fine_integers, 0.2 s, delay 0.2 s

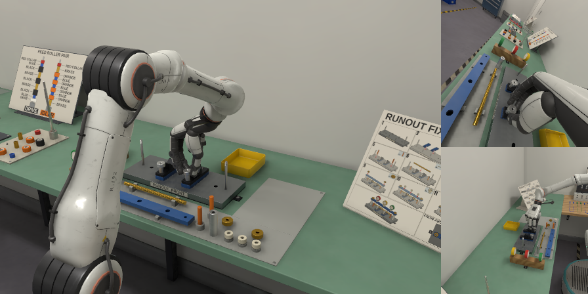R 618 148 59, -1 0 -100, 28 96 0, 16, tips 17 48 176, 35 85 178, 9 85 178, -15 61 80, -31 60 72. Base. Camera -307 -487 651, 79 45 -42, 49 -87 0
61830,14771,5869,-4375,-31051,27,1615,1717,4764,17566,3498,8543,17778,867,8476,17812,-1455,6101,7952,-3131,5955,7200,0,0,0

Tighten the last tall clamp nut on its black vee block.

61878,14716,5900,-4477,-31035,70,2588,1792,4207,17577,3537,9141,17803,909,9137,17824,-1455,6101,8053,-3131,5955,7300,-12,-14,-4
